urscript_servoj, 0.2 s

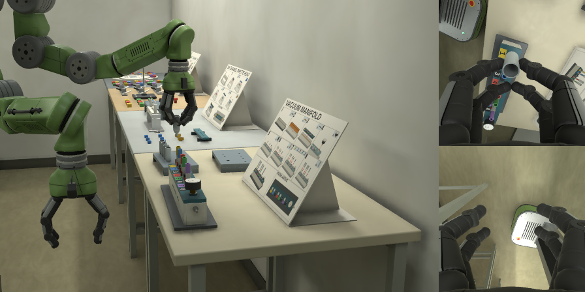R joints 43 -22 66 54 138 121 -100, 367 -462 934, 0 0 -100, -96 -27 0, 68, tips 18 -42 146, 18 42 146, -18 42 146, -18 -42 147. L joints -11 0 63 52 113 155 -28, 528 111 1064, -1 0 -100, 88 47 0, 16, tips 19 15 147, 18 -17 146, -18 -8 144, -18 7 144. Torso joints 845. Base. Camera 680 -1531 1384, -2 97 -23, 100 2 0
servoj([0.7440, -0.3784, 1.1475, 0.9417, 2.4121, 2.1150, -1.7429]) # right
rq_move(118) # right
set_thumb([0.018, -0.042, 0.146]) # right
set_index([0.018, 0.042, 0.146]) # right
set_middle([-0.018, 0.042, 0.146]) # right
set_ring([-0.018, -0.042, 0.147]) # right
servoj([-0.1913, -0.0084, 1.1055, 0.9152, 1.9799, 2.7121, -0.4831]) # left
rq_move(222) # left
set_thumb([0.019, 0.015, 0.147]) # left
set_index([0.018, -0.017, 0.146]) # left
set_middle([-0.018, -0.008, 0.144]) # left
set_ring([-0.018, 0.007, 0.144]) # left
set_torso([0.845])
set_base([0.000, 0.000, 0.0000])

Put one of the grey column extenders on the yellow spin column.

rq_move(117) # right
servoj([-0.2442, 0.0584, 1.0559, 0.8991, 1.9852, 2.7138, -0.4295]) # left
rq_move(252) # left
set_thumb([0.019, 0.008, 0.144]) # left
set_index([0.018, -0.007, 0.144]) # left
set_middle([-0.018, -0.007, 0.144]) # left
set_ring([-0.018, 0.006, 0.144]) # left
set_base([0.000, 0.000, 0.0001])
